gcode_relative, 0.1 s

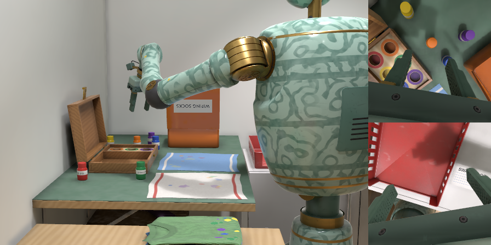R 402 -274 155, 25 0 -97, -1 -100 0, 110. L 645 314 167, 33 7 -94, 16 -99 -2, 53. Base. Camera -1088 1019 399, 88 -45 -15, -46 -89 0

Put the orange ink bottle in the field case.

T2 G91 G1 X-0.2 Y0.2 Z-13.3
